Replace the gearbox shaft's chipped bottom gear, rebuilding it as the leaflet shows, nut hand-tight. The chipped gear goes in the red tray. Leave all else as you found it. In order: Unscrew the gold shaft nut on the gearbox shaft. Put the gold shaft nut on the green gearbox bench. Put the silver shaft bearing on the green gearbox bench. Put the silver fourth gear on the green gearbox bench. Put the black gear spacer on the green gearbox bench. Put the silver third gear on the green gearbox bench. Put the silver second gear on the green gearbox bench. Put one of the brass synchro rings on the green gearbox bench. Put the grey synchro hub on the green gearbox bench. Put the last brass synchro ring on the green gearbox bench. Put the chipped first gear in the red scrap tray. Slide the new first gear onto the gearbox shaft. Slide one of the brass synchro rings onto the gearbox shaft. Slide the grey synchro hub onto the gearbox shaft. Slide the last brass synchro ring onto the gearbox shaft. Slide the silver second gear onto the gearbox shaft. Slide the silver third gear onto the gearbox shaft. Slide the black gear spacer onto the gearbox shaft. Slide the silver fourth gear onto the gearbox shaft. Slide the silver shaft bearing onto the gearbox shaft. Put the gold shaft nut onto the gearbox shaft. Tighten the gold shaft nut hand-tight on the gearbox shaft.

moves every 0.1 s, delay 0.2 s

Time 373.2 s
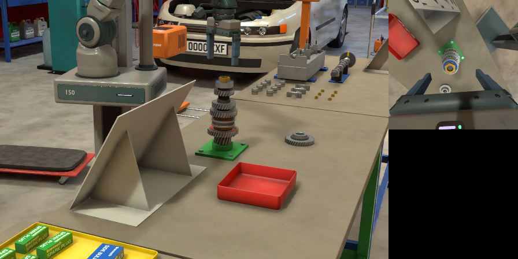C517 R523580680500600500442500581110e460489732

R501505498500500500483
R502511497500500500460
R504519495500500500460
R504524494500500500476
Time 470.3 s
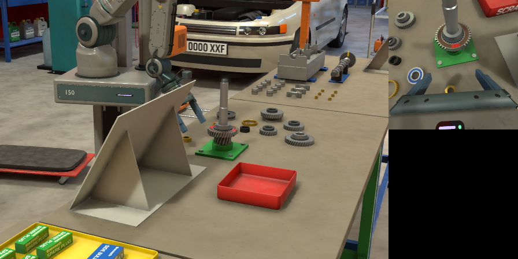C517 R505636693555576466446501416109e474504721

R539500474498500498500
R532503478
R524503484
R516503490e507508499
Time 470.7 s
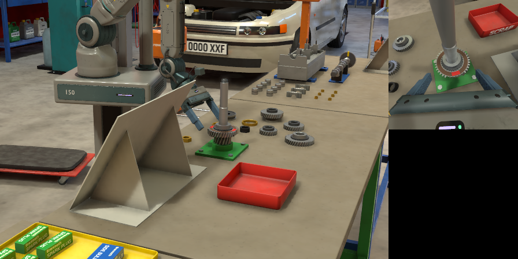C517 R521634682558571459443500418109e476507721

R510504494
R505503497
hold
hold
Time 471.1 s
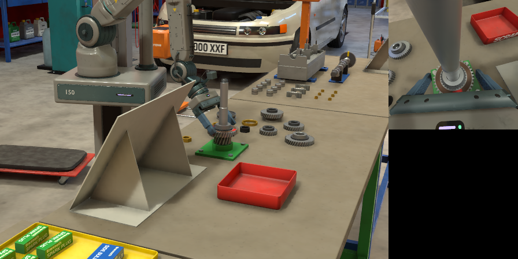C517 R527635678558571459443499418109e478509720

hold
R500500500500500500476
hold
hold
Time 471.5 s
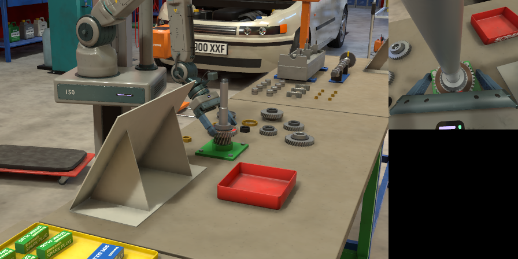C517 R528635678558571459443499418107e479509720

hold
R500495500
R500487500
R500472500
R499457500
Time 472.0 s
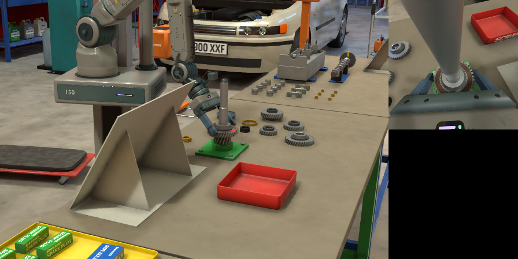C517 R528635678557572460443499418098e477508721

R499446501500500498500
R499441501
R499440501
R499442501
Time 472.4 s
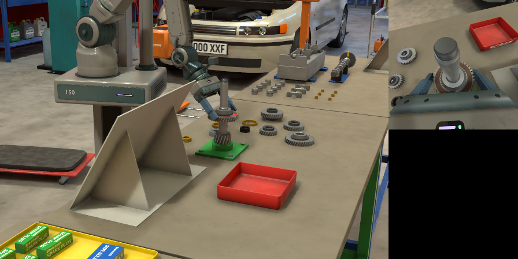C517 R528617678558571460443500418098e464493727

R500447499
R500453500
R502459495500501499500
R504464486499503499500
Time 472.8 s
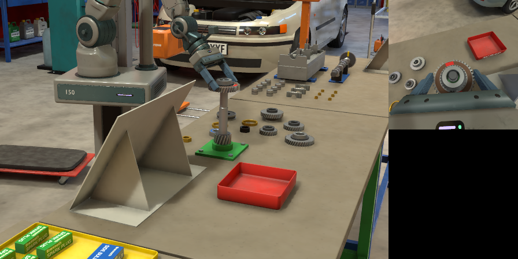C517 R527594678558571460442500418098e449483735

R506468473499506499500
R510472461500510499500
R512478451500512500500
R513484447499513500500
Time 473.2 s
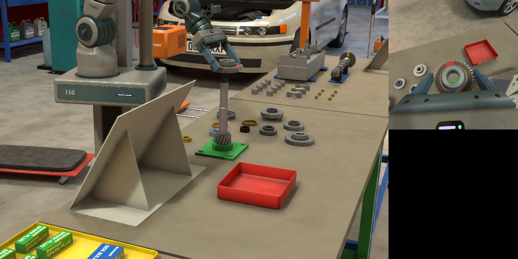C517 R529580669555571456437500422098e446481737

R512495447499513499500
R511507450499512499500
R510520452499511499500
R510529456499510499500
